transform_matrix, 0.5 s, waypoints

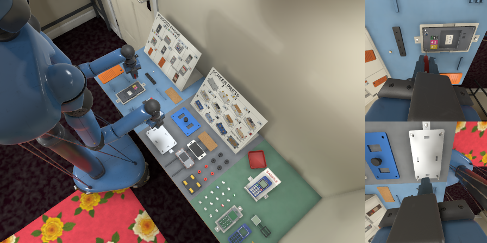R 367 -271 136, 0 0 -100, -99 -15 0, 0. L 462 104 99, -1 0 -100, -98 21 1, 14. Base. Camera 151 -775 1407, 25 31 -92, 79 -62 0
right matrix: 0.154 -0.988 -0.004 0.367 -0.988 -0.154 -0.005 -0.271 0.004 0.005 -1.000 0.136; gripper: 0.000
left matrix: -0.206 -0.979 -0.006 0.462 -0.979 0.206 0.000 0.104 0.001 0.006 -1.000 0.099; gripper: 0.014
base: 0.000 0.000 0.000

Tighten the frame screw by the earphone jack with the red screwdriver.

right matrix: 0.154 -0.988 -0.005 0.367 -0.988 -0.154 -0.004 -0.271 0.004 0.005 -1.000 0.135
left matrix: 0.801 -0.598 -0.004 0.463 -0.598 -0.801 -0.005 0.106 0.000 0.006 -1.000 0.099; gripper: 0.000
